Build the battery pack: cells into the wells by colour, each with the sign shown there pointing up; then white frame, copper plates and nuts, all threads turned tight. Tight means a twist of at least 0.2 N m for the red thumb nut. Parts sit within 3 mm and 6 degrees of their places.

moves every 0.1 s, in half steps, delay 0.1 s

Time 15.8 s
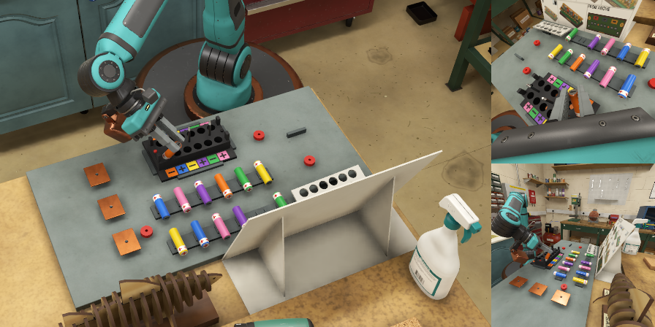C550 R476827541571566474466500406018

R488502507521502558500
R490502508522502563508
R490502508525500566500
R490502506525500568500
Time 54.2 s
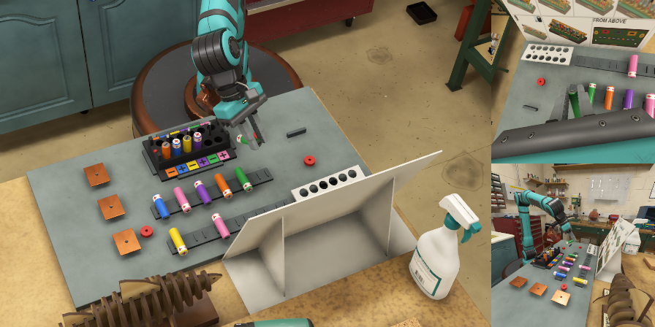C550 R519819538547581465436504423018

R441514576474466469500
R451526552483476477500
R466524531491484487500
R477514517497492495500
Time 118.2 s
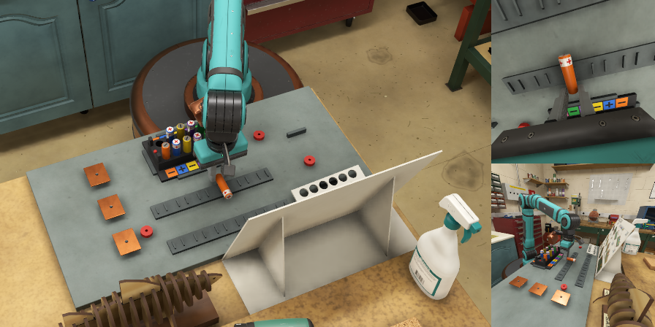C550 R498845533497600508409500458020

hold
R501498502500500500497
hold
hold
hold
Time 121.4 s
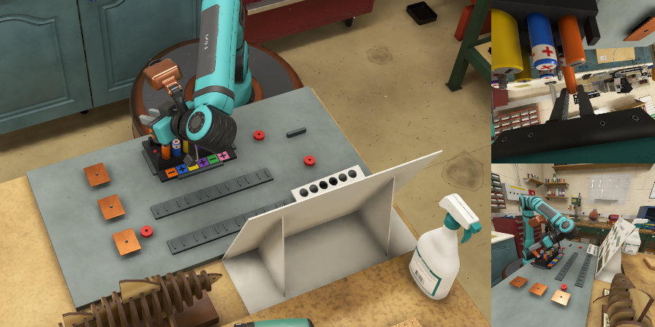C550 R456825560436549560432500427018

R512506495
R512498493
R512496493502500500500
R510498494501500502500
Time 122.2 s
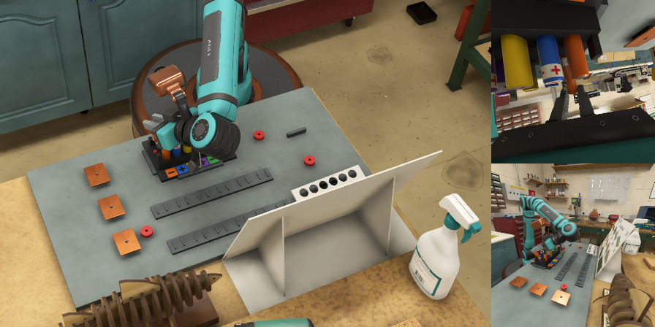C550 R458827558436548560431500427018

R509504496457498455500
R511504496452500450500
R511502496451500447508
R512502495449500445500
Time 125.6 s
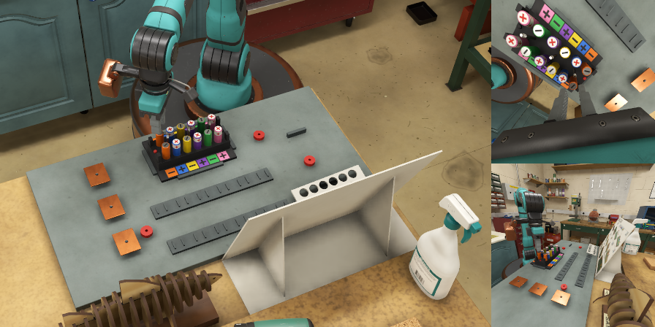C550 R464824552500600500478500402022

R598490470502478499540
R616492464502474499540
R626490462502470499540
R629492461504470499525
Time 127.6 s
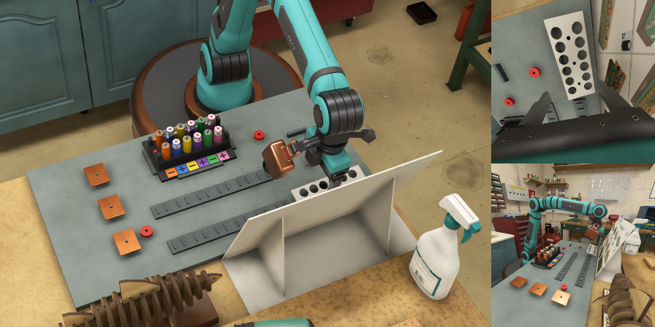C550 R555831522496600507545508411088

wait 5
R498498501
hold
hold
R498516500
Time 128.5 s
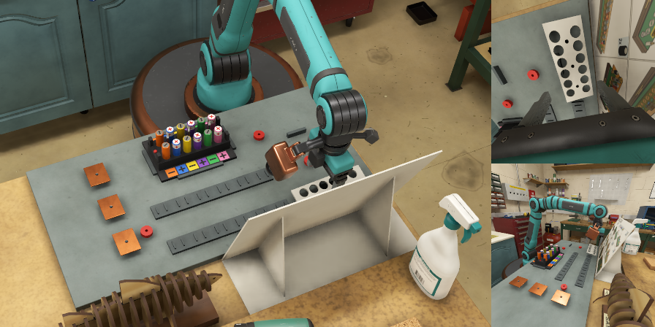C550 R556831522496600507545508411088

R500538500499500498500
R500562498497500497500
R500572498495500497500
R500566500
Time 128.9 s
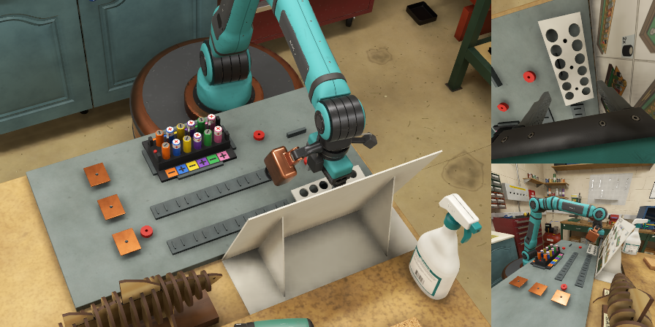C550 R556836521497600506545507411088

R500552502
R500530502498500500500
R500514502498500500496
R500504502
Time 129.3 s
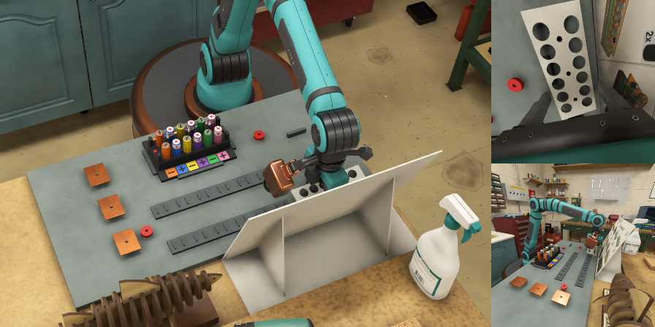C550 R556846521498600505545505411088

R500498502500500500496
R500498502500500500500
R500498502500500500496
hold
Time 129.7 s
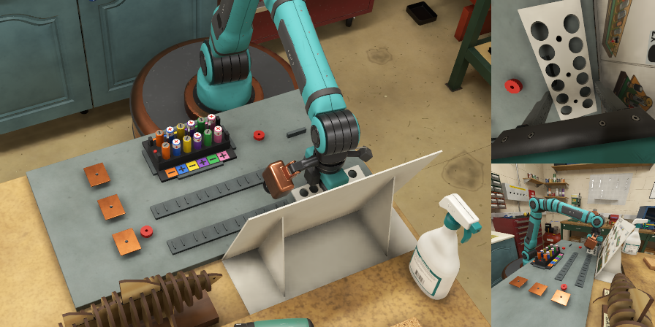C550 R556847521498600504545505411080

R500498502500500500496
hold
R500496502500500500496
hold
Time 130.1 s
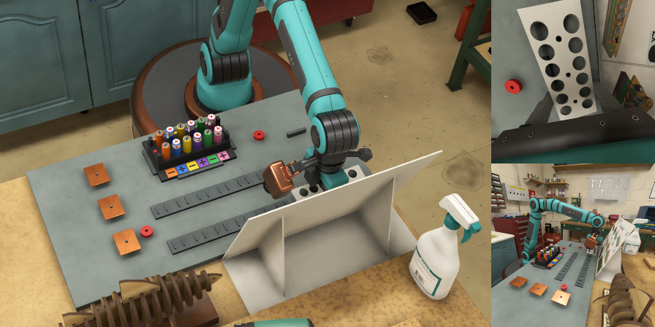C550 R556847521498600504545505411073

R500496502500500500496
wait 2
R493474504498500500500
R482452508
R452430519497500497500
R423424529495500497500
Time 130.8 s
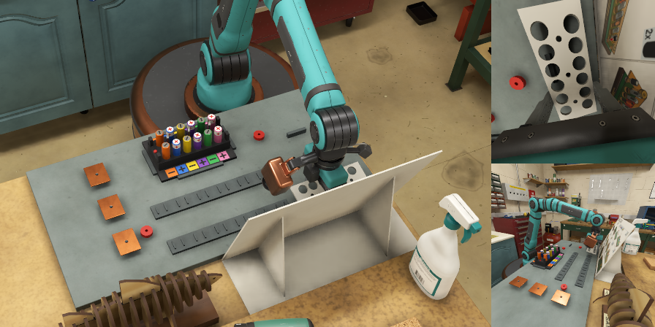C550 R554843522498600504545504411073

R400424538493500496500
R390426540493502496500
R387430543493502496500
R383438542493502496500
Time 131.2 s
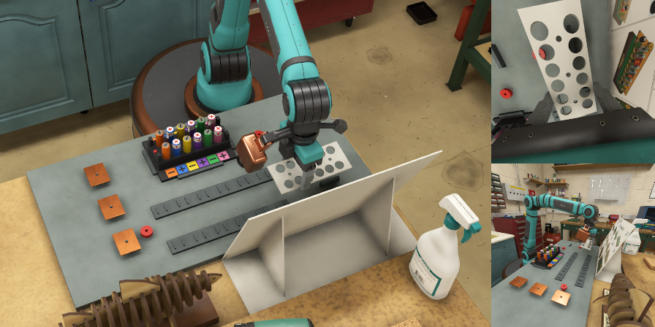C550 R539831527501600500545500411073

R380452545490502498500
R376466547490502498500
R373480548490502498500
R371488548491502496500
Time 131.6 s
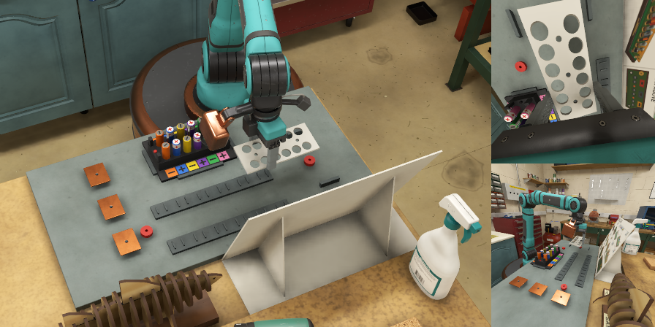C550 R520824534503600495544494410073

R371494548491502496500
R371498548491500496500
R371498549490500498500
R371498548490502498500
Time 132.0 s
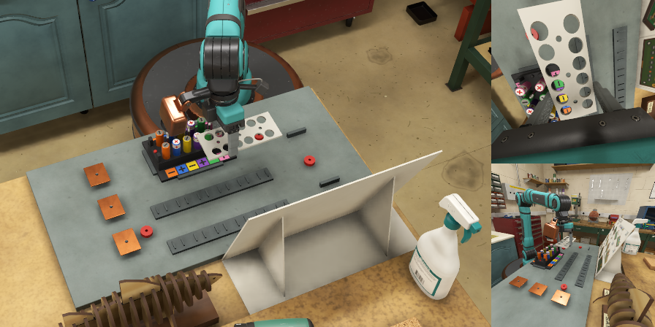C550 R499823541506599490543488410073

R373496548490502498500
R380498545492502498500
R407510537494502499500
R438522526
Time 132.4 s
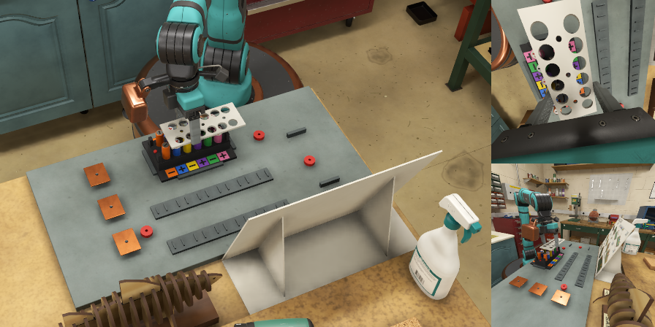C550 R479823549508599485542483411073

R468524513
R488516505
R497506503
hold
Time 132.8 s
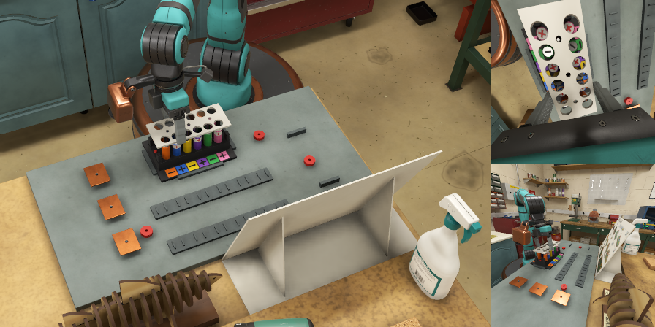C550 R473827551508598484541482411073

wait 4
R503496503
hold
hold
R501498502
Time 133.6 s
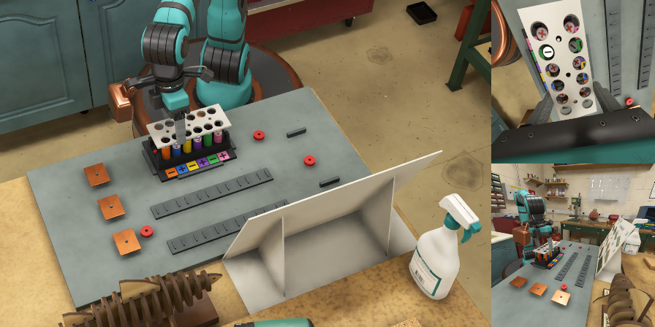C550 R473827551507598484541482411073

R501502502498498500500
R501506502
R501508502
R501510502
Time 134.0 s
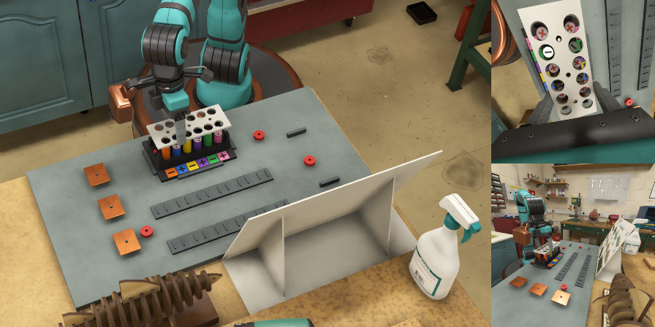C550 R473828551508598483542482411073

R501512502
R501512502
R501512502
R501512502
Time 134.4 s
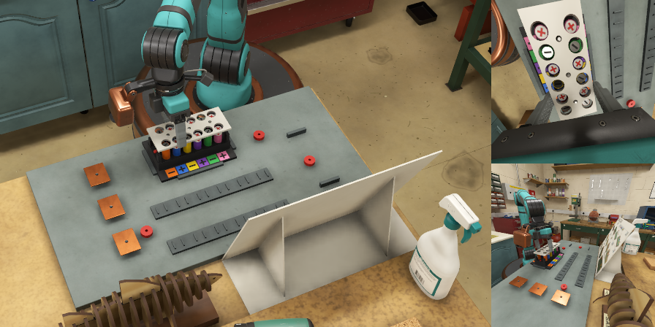C550 R473830551508598483542482411073

R501512502
R501512502
R501512502
R501512502
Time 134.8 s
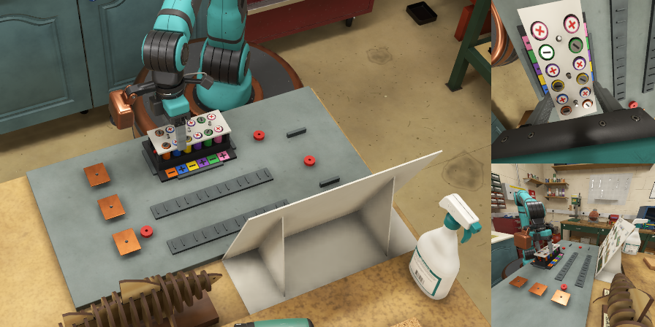C550 R473833551508598483542482411073

R501512502
R500510502
hold
hold
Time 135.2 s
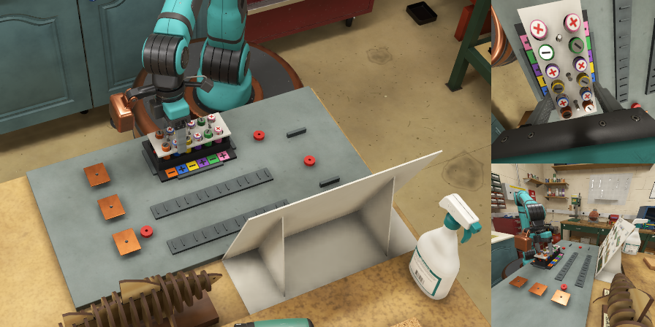C550 R473835551508598483542482411073

hold
R501500502500500500510
hold
hold
hold
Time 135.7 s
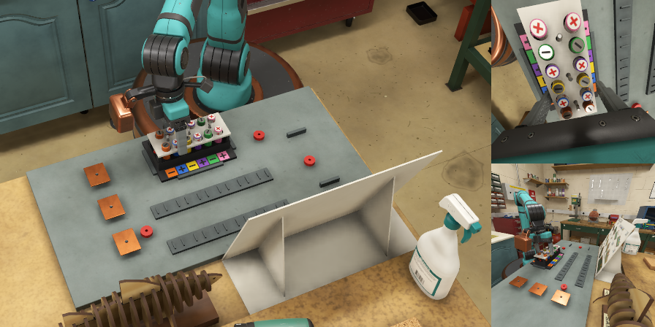C550 R473835551508598483542482411083

R501486502
R501470502
R501446502
R501426502
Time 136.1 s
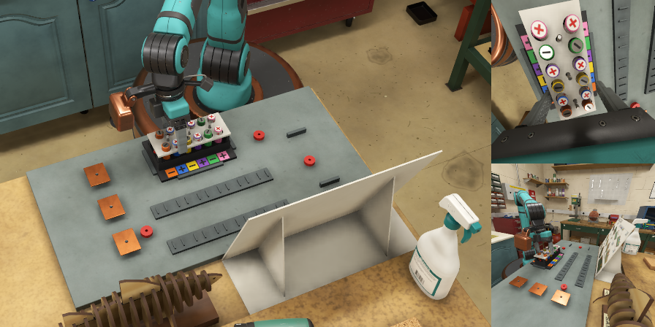C550 R473834551508598483542482411083

R490428498502500500500
R470448489503500503500
R442472478507500504496
R416486466509500504500
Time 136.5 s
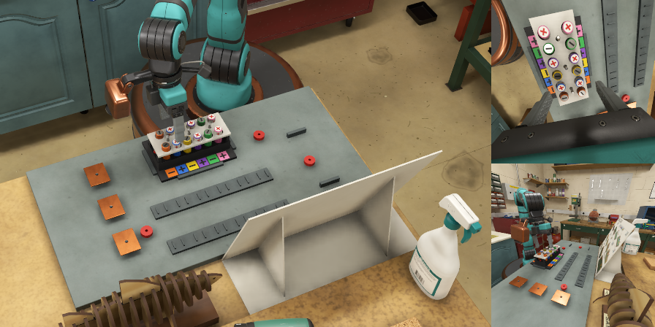C550 R471823550507599484542483411082

R399492459511500505496
R387500455513500505500
R387512457513500507495
R389528457513500507500
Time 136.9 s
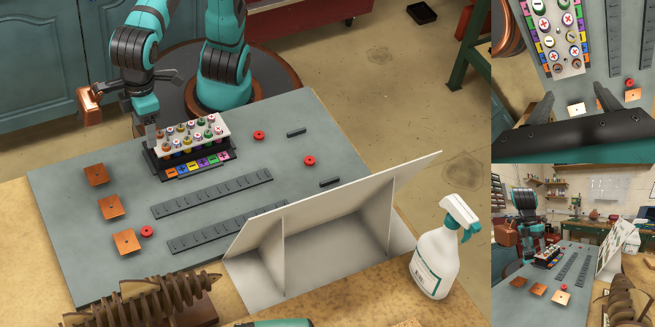C550 R455822543505599491542490410070

R395542458511500507500
R401552460511502507500
R414552465
R430544473507500504500
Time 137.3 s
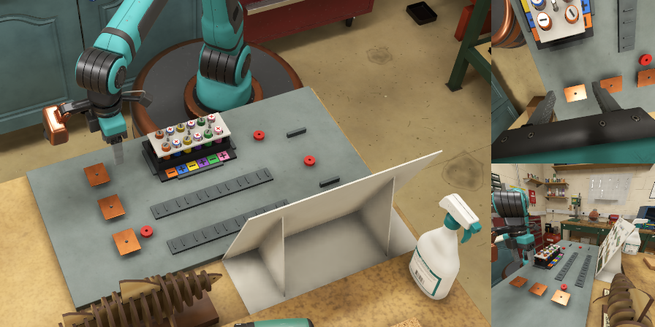C550 R439828537502600497542496410070

R454530485503500503500
R475516492
hold
hold
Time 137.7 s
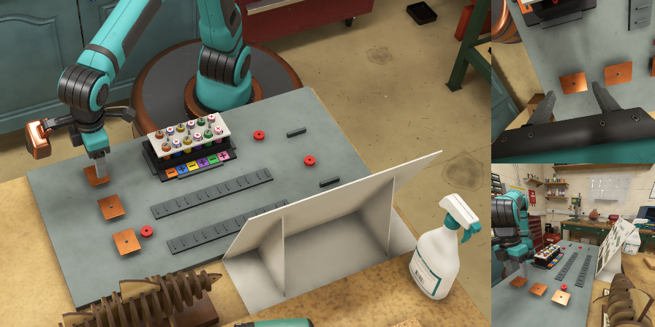C550 R430835533500600500542500409070

hold
R501520502
R501542502
R501556502
R501552502
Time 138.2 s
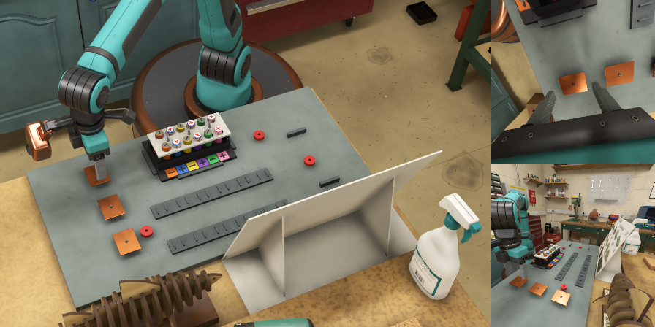C550 R429837533500600500542500409070

R501534502
R501516502500500500496
R501504502
hold
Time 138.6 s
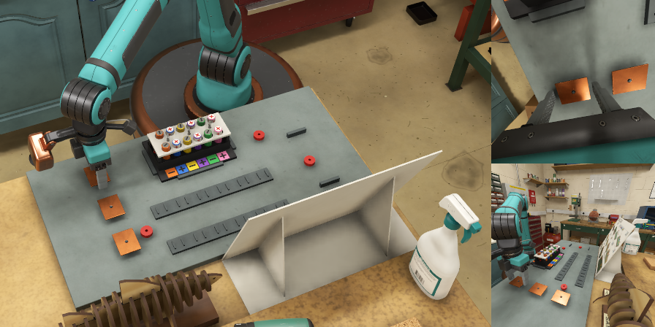C550 R429845533500600500542500409070

R501498502500500500496
hold
R501496502500500500496
hold
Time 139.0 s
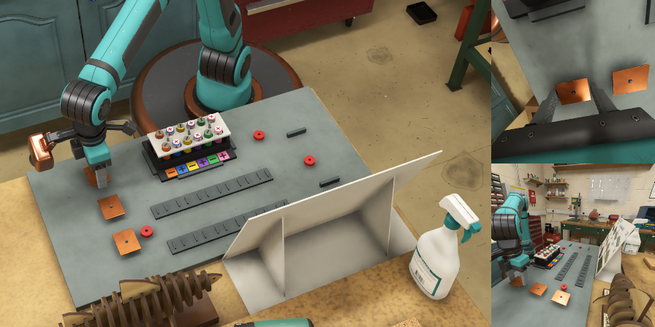C550 R429845533500600500542500409062

R501496502500500500496
hold
hold
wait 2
R507472506
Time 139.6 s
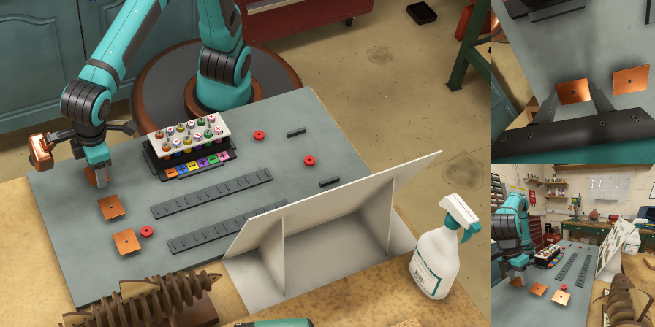C550 R430845533500600500542500409058

R518448510
R546428521
R574422534
R597422544
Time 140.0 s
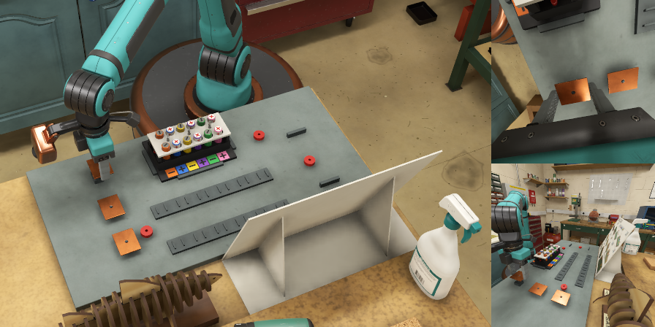C550 R433838534500600500542500409058

R607424550500498500500
R613436552500498500500
R619452553
R622470556
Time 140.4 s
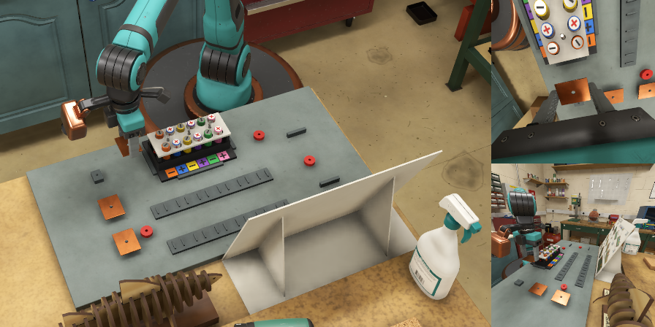C550 R450827542500600500543500410058

R626484557
R626492559
R626496557500498500500
R626496557
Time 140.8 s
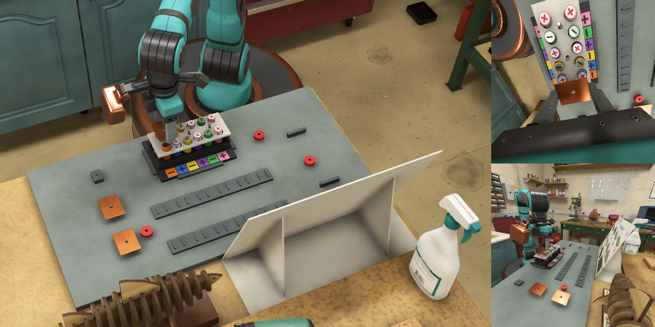C550 R470824550500600500543500410058

R622498556
R602502547
R576506535
R544508521
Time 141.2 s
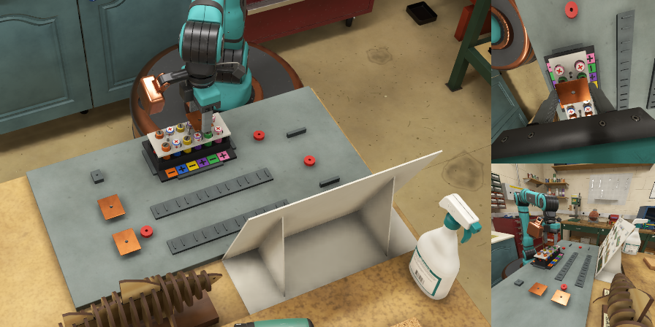C550 R489824559499600500544500410058

R522508509
R507506506
R501502502
hold
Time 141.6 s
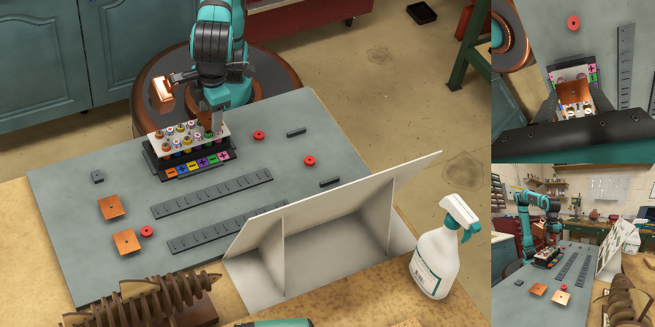C550 R493826560500600500544500410058

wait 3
R501498502
R503502503
R503504505
R503508505
R501508502
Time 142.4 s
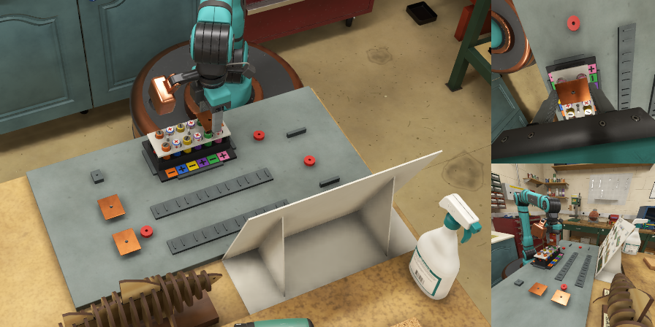C550 R493827560500600500544500410058

R501510502
R500510502
R500510502
R500508502
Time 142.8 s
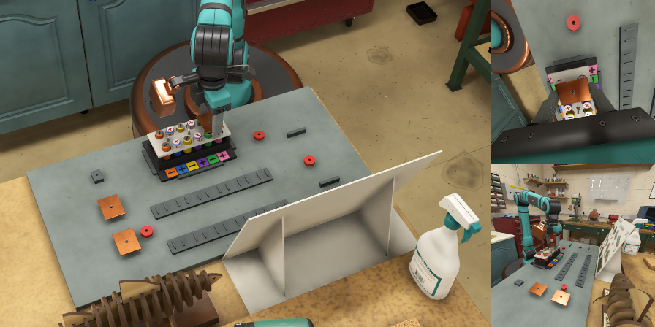C550 R493829560500600500544500410058

hold
hold
R501498502
hold
hold
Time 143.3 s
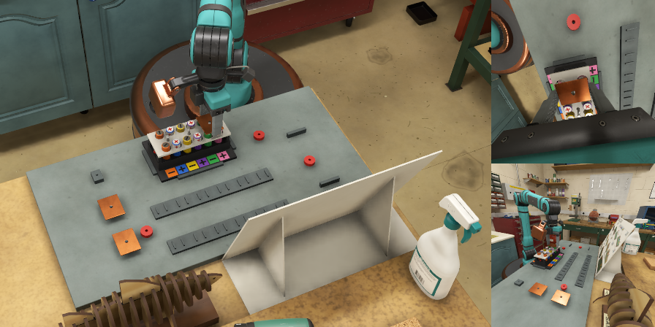C550 R493829560500600500544500410058

R500498502
R500498502500500500510
R500500502500500500509
hold
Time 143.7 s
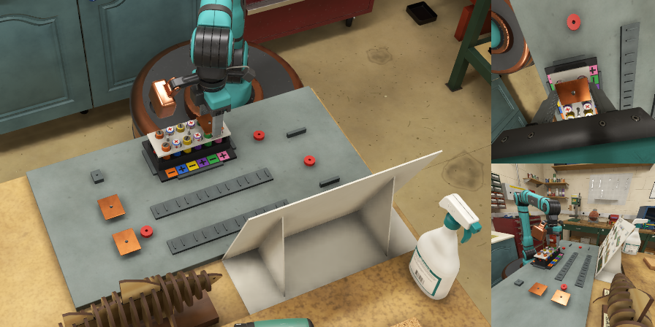C550 R493829560500600500544500410060

R501494502
R501482502
R501468502
R500456502
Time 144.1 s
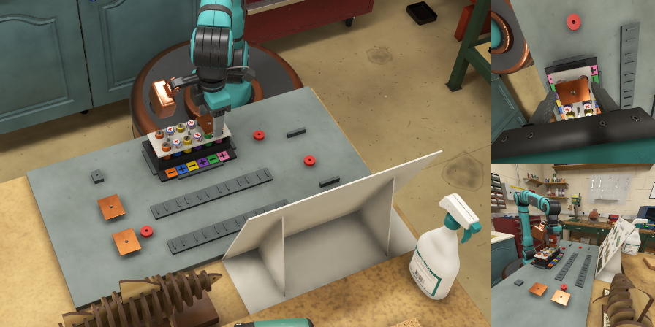C550 R493829560500600500544500410067

R486460489
R468472472500500500503
R443486447
R423490428
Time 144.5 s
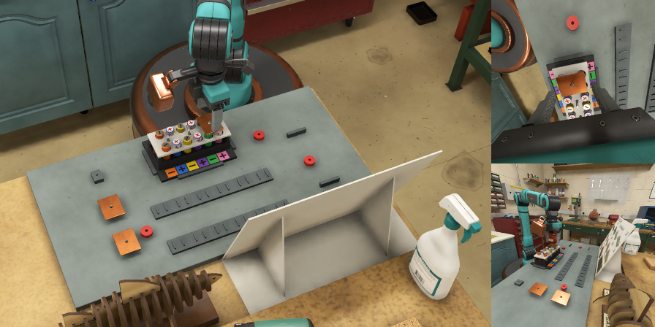C550 R491823559500600500544500410070

R411490417
R404490411
R404494411
R404500411500502500500
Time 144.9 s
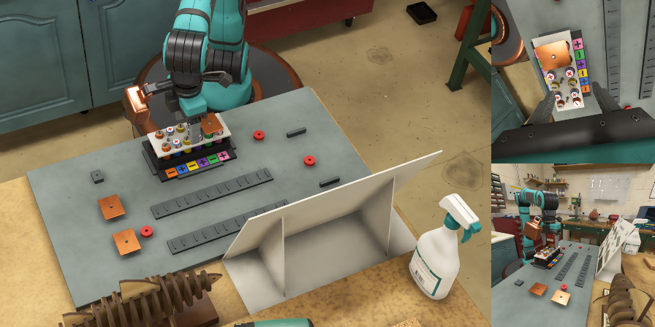C550 R478822546500600500544500410070

R404508411
R406518412
R408530412
R411540415
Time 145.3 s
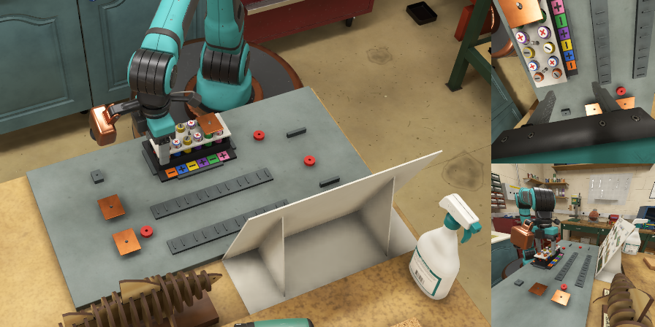C550 R464822533500600501543500410070

R413544418498502501500
R414546420
R426540431
R441532445
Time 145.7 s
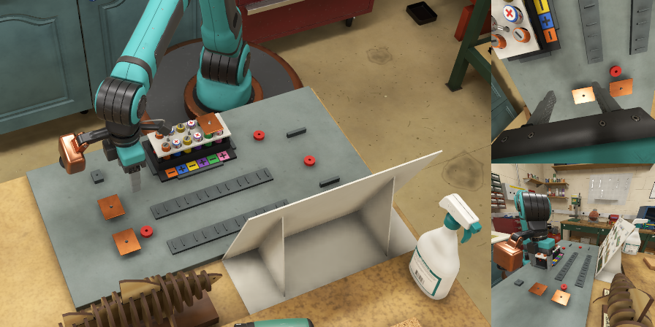C550 R448830518500600500542500409070

R463520466
hold
hold
hold
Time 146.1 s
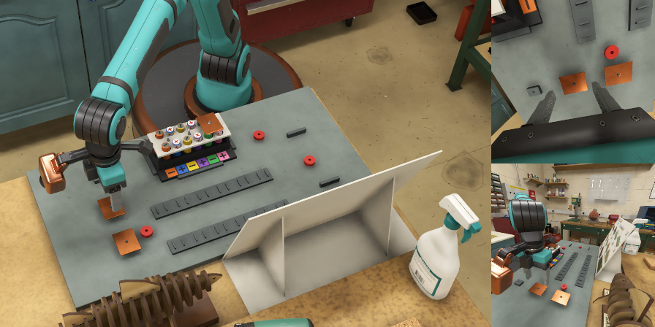C550 R440835510500600500542500409070

hold
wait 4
R500520500
R500542500
R500556500
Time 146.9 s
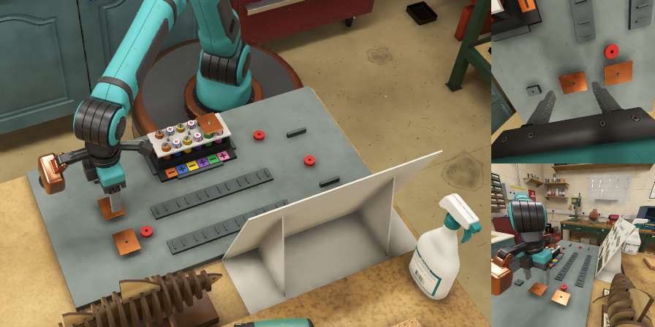C550 R440835510500600500542500409070

R500550502
R501532502
R501516502500500500496
hold
